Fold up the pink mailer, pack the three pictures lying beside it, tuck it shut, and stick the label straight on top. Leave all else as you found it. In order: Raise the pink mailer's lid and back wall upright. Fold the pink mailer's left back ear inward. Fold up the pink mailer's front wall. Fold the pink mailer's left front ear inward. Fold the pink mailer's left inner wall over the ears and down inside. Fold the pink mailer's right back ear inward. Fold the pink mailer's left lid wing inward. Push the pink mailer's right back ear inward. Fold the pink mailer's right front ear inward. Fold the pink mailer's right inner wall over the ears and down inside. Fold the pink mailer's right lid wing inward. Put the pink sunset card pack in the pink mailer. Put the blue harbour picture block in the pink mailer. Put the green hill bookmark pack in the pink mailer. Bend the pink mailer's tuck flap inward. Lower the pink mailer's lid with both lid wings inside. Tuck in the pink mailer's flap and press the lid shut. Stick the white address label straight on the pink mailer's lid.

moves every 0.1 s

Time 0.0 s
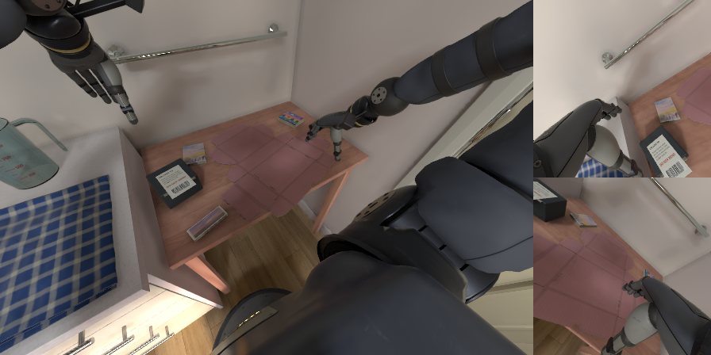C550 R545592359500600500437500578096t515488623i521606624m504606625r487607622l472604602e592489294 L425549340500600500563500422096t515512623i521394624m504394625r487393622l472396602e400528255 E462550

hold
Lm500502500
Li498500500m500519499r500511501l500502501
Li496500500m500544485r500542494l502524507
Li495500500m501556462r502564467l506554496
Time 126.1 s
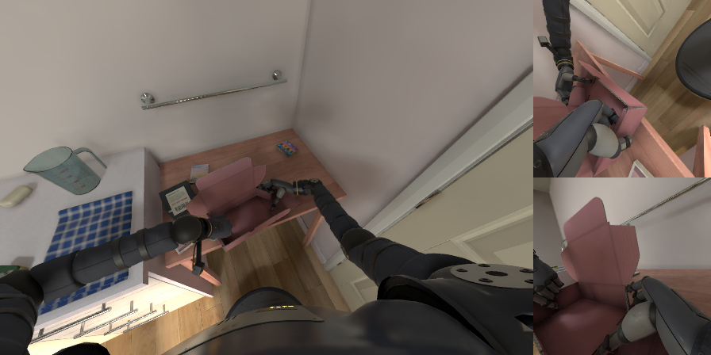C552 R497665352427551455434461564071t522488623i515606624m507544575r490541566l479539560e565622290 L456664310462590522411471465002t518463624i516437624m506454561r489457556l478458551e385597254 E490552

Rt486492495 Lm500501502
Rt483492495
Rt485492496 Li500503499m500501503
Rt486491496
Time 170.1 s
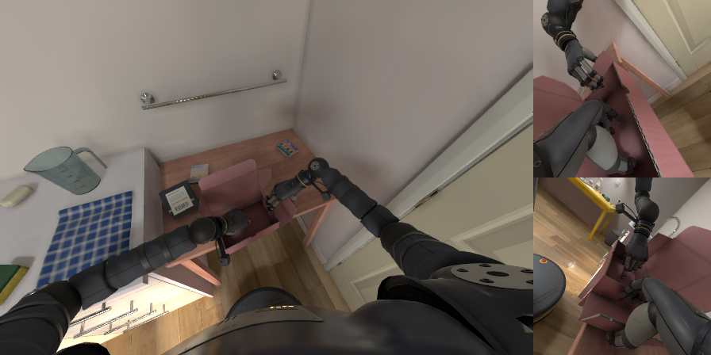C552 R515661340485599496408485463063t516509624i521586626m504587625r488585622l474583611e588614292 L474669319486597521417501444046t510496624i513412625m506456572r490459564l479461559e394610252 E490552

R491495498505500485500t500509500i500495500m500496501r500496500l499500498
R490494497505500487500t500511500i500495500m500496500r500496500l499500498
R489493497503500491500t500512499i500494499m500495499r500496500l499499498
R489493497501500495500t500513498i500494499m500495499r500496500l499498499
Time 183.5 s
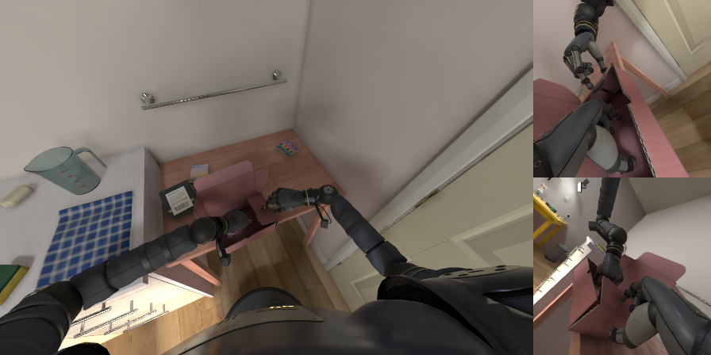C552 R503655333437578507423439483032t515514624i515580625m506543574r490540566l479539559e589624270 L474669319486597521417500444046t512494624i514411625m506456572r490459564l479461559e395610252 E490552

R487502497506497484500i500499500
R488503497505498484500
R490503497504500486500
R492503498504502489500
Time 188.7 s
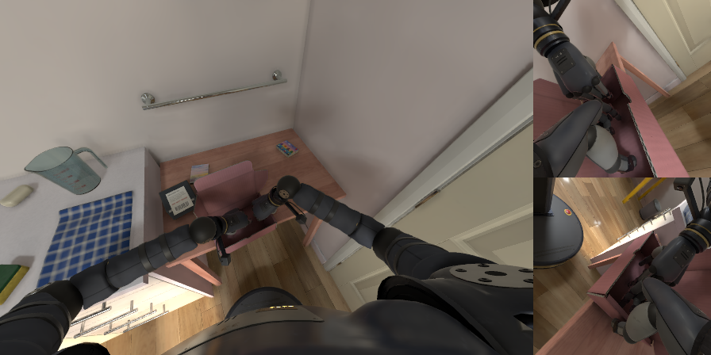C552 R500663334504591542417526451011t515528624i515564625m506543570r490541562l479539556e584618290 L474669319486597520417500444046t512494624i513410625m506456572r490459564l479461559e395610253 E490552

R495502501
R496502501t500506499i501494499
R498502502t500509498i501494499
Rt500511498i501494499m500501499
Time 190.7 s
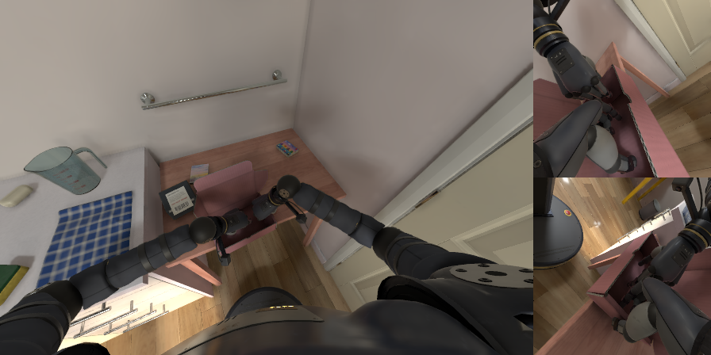C552 R500663333504591541417526451007t516531623i515561625m507544567r490542560l479540554e584618289 L474669319486597520417500444046t512494624i514411625m506456572r490459564l479461559e395610252 E490552

Rt502526490i505472488m500500499r499500499
R500497502t501526489i503471487l500501499
Rt501526489i503473487
Rt502527488i504475487m500500499
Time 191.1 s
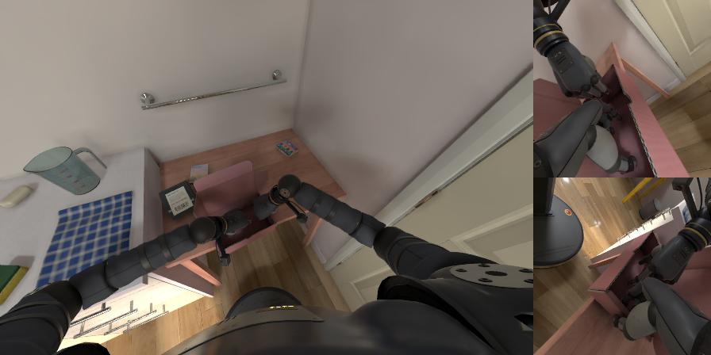C552 R501663334504591541417526452000t517535623i517555624m507544566r490542559l478541553e584618289 L474669319487597520417500444046t512495624i514411625m506456572r490459564l479461559e395610252 E490552

Rt502528487i505474486r500500499
Rt503530486i506472486
Rt503531485i506471485
Ri506469483m500501499r500501499
R498499501l500500499
R498501501t502528487i505473485m500501498r500501498
R498503501t502526488i505476487l500501499
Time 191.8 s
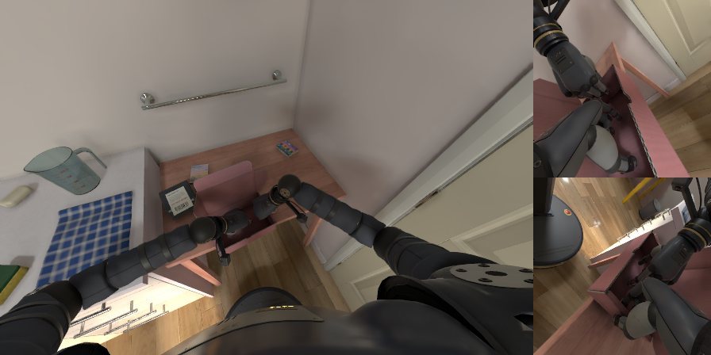C552 R500663334504591541416526451000t517535623i517554625m507545564r490543557l478541552e584618289 L474669319486597520417500444046t512495624i514411625m506456572r490459564l479461559e395610252 E490552

R499504501t502524490i504478489
R499505501t502523491i504479490m500500499
R499506501t502522491i504481491l501500499
hold
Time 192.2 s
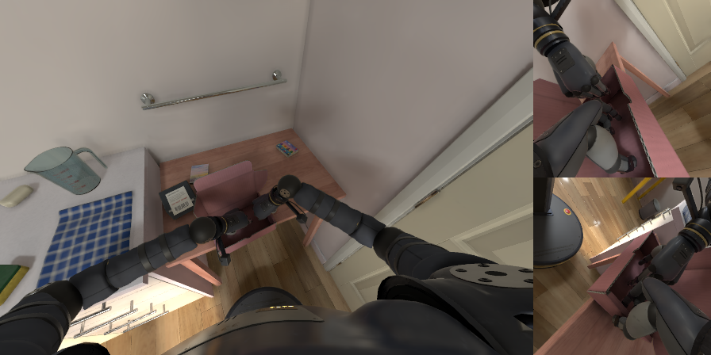C552 R500663334504591542416526452000t517534624i517553624m507545563r490543556l478542551e584618290 L474669319486597521417500444046t512494624i514411625m506456572r490459564l479461559e395610253 E490552

R499506502t502521492i504482492
hold
Ri503483492
hold
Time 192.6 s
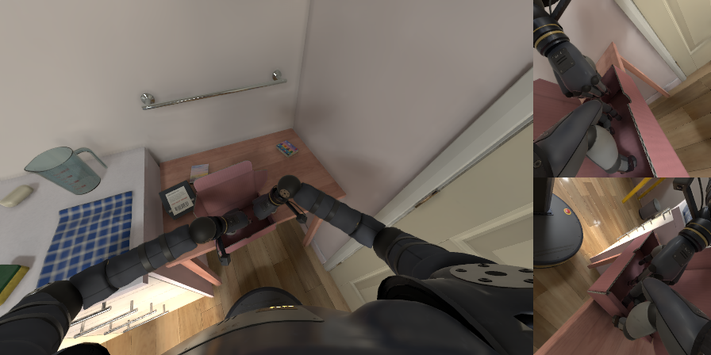C552 R500663334504591542416526452000t516534624i517553624m507545563r490543556l478542551e584618290 L474669320486597521417500444046t512494624i513411625m506456572r490459564l479461559e395610253 E490552

Ri503484493
Rt500521492i499483492
R501506500 L493516499
R500504500 L493513499
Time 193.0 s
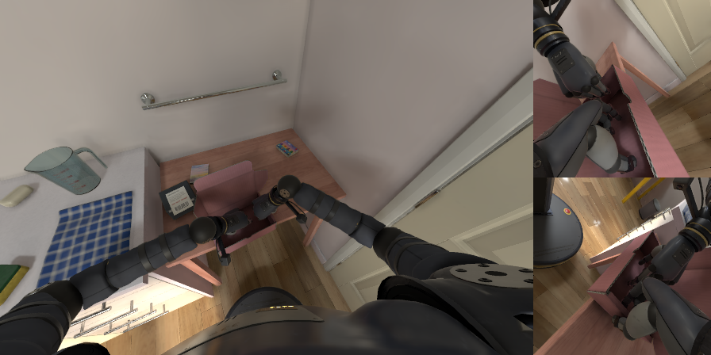C552 R500663334504591542416526452000t516534624i516553624m507545563r490543556l478542551e584618290 L474669319486597521417500444046t512494624i513410625m506456572r490459564l479461559e395610253 E490552

R499503506499501500500t503522492i503484493 L493510503
R499502514 L493508511499501499500
R499502521500502499500 L493508518500502499500
R501503524500503499500 L494508523500503499500
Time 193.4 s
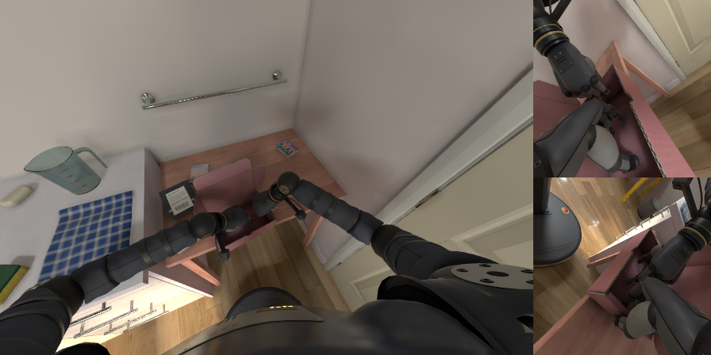C552 R500663337504591541416525452000t516536623i516555625m507545563r490543556l478542551e582617292 L473668322486597520417500445046t516495624i515411625m506456572r490459564l479461559e395609255 E490552

R502503524500503499500t503519492i504481491 L495509525500503499500
R503503524500503499500 L496509525
R502503524 L495509524501502499500
R502503523500502499500 L495509524500503499500
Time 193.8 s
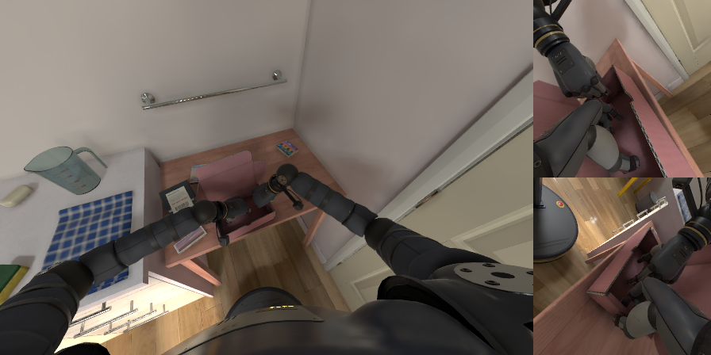C552 R500663347506591541414525455000t516536623i516555625m507545563r490543556l478542551e579616296 L472668333487597520415500447047t517496624i515412625m506456572r490459564l479461559e397606262 E490552

R502503523500503499500 L495509525500503500500
R502503524500503499500 L495509525501503500500
R502504519 L495510520
R502506512 L495512513500501499500
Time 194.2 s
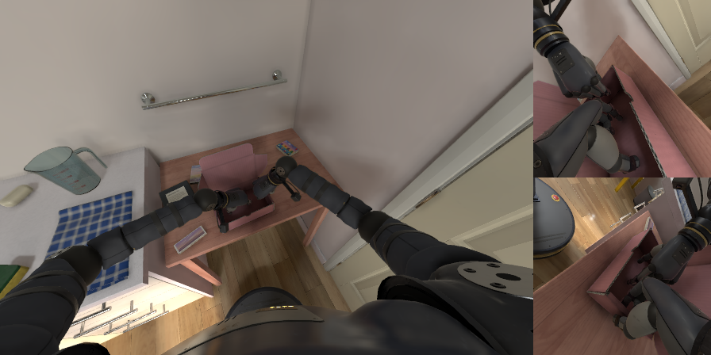C552 R500663355507591541413526458000t516536623i516555625m507545563r490543556l478542551e575614299 L472668342488597521413500450047t517496624i515412625m506456572r490459564l479461559e400604269 E490552

R502507507500501500500 L496513506500501499500
L495513503
R503506504500501499500 L495513502
hold
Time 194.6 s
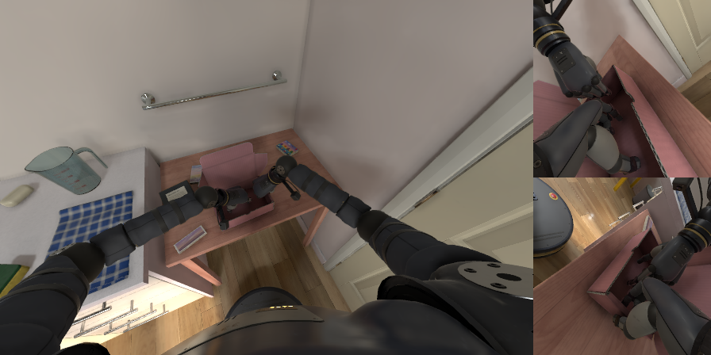C552 R499663357507591541412525459000t516536623i516555625m507545563r490543556l478542551e575614300 L472669344488597521413500451049t518498624i515413625m506456572r490459564l479461559e400604271 E490552

hold
R501508502500498499500t502510497i502490497
R499510500500496499500t499500500i499500500
Rt500499500i500502500
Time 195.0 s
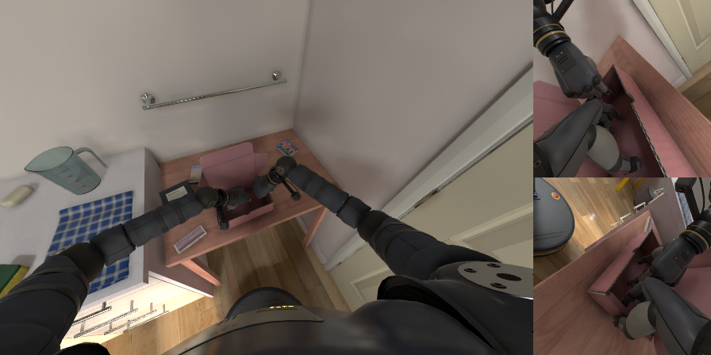C552 R499663357506591542414525457001t516534624i517555625m507545563r490543556l478542551e575614300 L472669344488597521413500451049t518498624i515413625m506456572r490459564l479461559e400604271 E490552

Rt500499500i499504500
Rt501499499
hold
Ri500501500
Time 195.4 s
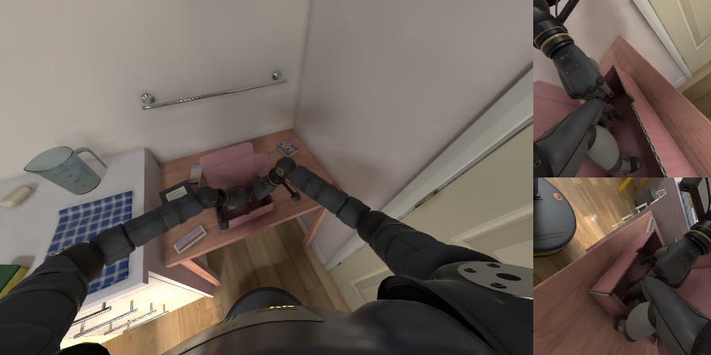C552 R499665356506591542414526456006t516531623i516559625m507545562r490543556l478542551e575614300 L472668344488597521413500451049t518499624i515413625m506456572r490459564l479461559e400604271 E490552

Ri500501500
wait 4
R500494502499501500500t500495501i499506500m500499502r500499502l500499501
R501484501498503501500t500484501i499516500m500498508l500498503
R501476501497505502500t499480501i499521501m500499505r500498506l501498506
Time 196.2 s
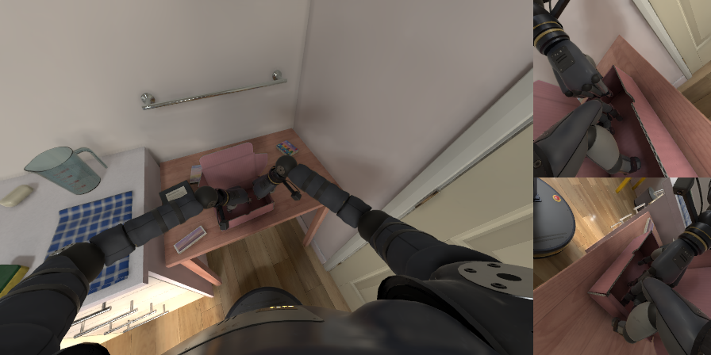C552 R499661355506591540413525458013t516527624i515565625m507544565r490542557l478541552e576614300 L472668344488597521413500451049t518499624i515413625m506456572r490459564l479461559e400604271 E490552

R502472501496507502500i500517501m500500507r500499504l501499505
R505472503495509501500m500500505
R508476505493511500500m500500505r500500502l500500502
R511484507491514499500r500500502
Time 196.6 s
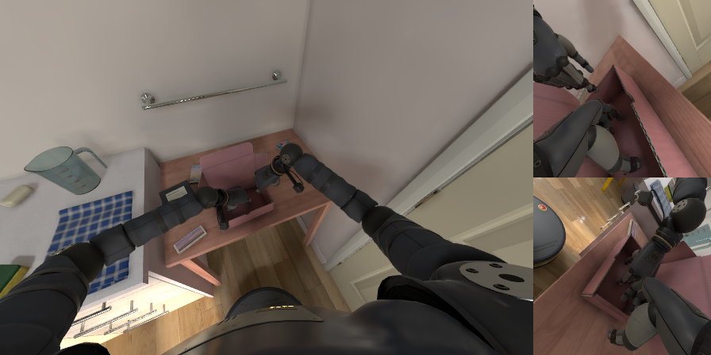C552 R502649355510594532407521468036t515511624i515582626m507544573r490541562l479540557e578611302 L472668344488597521413500451049t518499624i515413625m506456572r490459564l479461559e400604271 E490552

R513491509490515499500l500500502
R513495510490515499500r500500502
R514495510490515498500r500500502l500500502
R514494509489515498500
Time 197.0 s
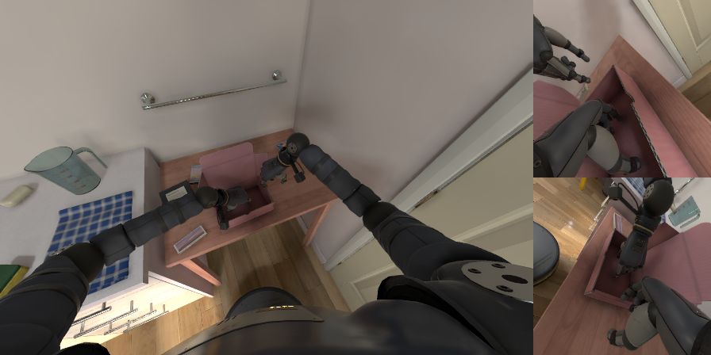C552 R509645358517597515403519487037t515511624i515582626m507544574r490541564l478540559e578609304 L472668344488597521413500451049t518499624i515413625m506456572r490459564l479461559e400604271 E490552

R514494510489515498500r500500501
R513495510490515498500r500499501
R513495510490516499500
R513496510490515500500
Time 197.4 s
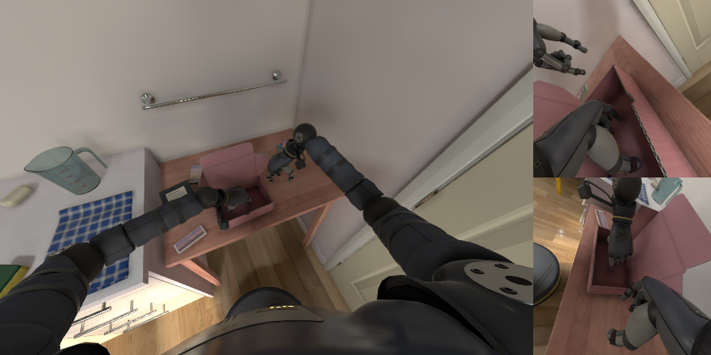C552 R515642360521598495403521508037t515511624i515582626m507544574r490540566l478539560e578607306 L472668344488597521413500451049t518499624i515413625m506456572r490459564l479461559e400604271 E490552

R511497510489514500500
R508498511489514501500
R506498512489515502500
R504500512489514503500
